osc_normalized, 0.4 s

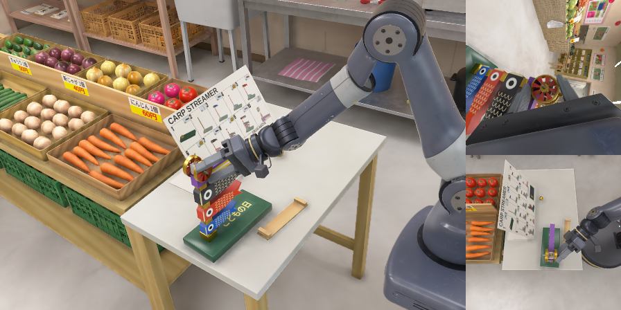R 601 212 265, 69 61 -39, 4 50 87, 55. Base. Camera -28 836 948, 53 -61 -59, -80 -60 -10

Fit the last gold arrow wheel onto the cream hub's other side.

[-0.003, 0.000, -0.005, 0.000, 0.000, 0.000, -0.27, 0.000, 0.000, 0.000]
